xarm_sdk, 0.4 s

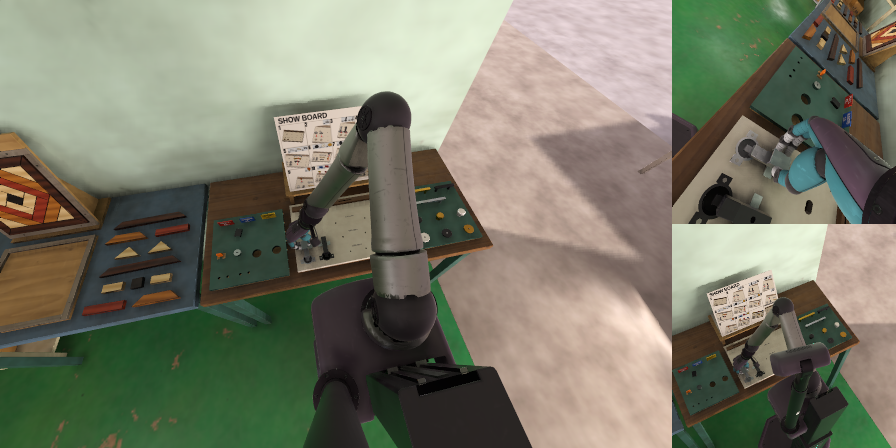R 405 188 930, 0 -21 -98, 3 98 -21, 21, tips 15 28 124, 24 65 125, 6 65 125, -10 43 56, -22 42 51. Base. Head -12 60. Camera 8 141 1753, 49 -10 -87, -20 -98 0
arm.set_servo_cartesian([404.8, 187.9, 929.8, -168.0, 0.2, 178.3])
arm.set_gripper_position(190)
arm.move_thumb(14.7, 28.3, 124.1)
arm.move_index(23.6, 64.6, 125.1)
arm.move_middle(5.6, 65.0, 124.7)
arm.move_ring(-10.0, 43.2, 55.8)
arm.move_little(-21.8, 41.6, 50.8)
base.move(0.0, 0.0, 0.0)
head.move(-11.5, 60.1)

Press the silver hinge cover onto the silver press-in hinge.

arm.set_servo_cartesian([405.5, 185.8, 925.9, -167.9, 0.3, 178.4])
arm.set_gripper_position(55)
arm.move_thumb(15.7, 40.4, 121.1)
arm.move_index(22.8, 58.4, 123.3)
arm.move_middle(5.4, 60.0, 122.7)
arm.move_ring(-10.1, 43.4, 55.6)
arm.move_little(-21.1, 40.9, 51.2)
